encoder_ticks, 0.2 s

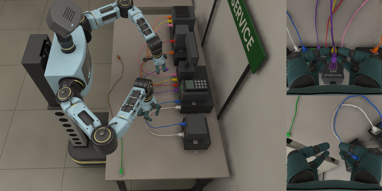R joints 103 56 -100 121 82 -92 23, 444 -228 187, 19 -19 -96, 74 67 1, 17, tips 19 -17 109, 19 17 109, -19 22 131, -19 -21 131. L joints 95 34 -99 99 80 -78 -22, 525 103 151, 25 0 -97, -1 100 0, 17, tips 19 17 109, 19 -16 109, -19 -14 129, -19 13 130. Torso joints 741. Base. Camera 382 -783 1270, 2 53 -85, 100 -3 1
3216,2686,914,3428,2980,998,2307,17,19,-17,109,19,17,109,-19,22,131,-19,-21,131,3134,2431,924,3179,2955,1163,1800,17,19,17,109,19,-16,109,-19,-14,129,-19,13,130,741,0,0,2048

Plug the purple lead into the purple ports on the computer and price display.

3234,2814,905,3481,2981,962,2334,18,19,-17,109,19,17,109,-19,22,130,-19,-22,131,3116,2412,917,3137,2943,1186,1775,17,19,17,109,19,-16,109,-19,0,124,-19,0,124,741,0,0,2048
